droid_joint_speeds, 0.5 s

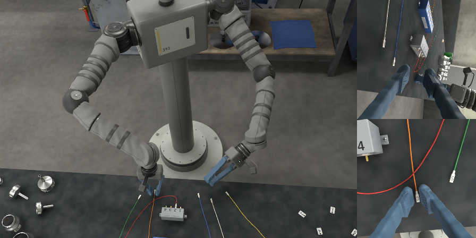R joints 92 46 -115 89 -117 75 -130, 597 -314 17, 14 -6 -99, -41 -91 0, 10. L joints 56 17 -62 63 126 -50 27, 673 -89 83, 21 -90 -37, -6 -39 92, 24. Camera 1297 -350 1442, -57 15 -81, 35 93 -8

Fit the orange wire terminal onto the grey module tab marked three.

[-0.01, 0.00, 0.00, -0.01, 0.00, -0.01, 0.00, 0.94, 0.00, 0.00, 0.00, 0.00, 0.00, 0.00, 0.00, 0.81]
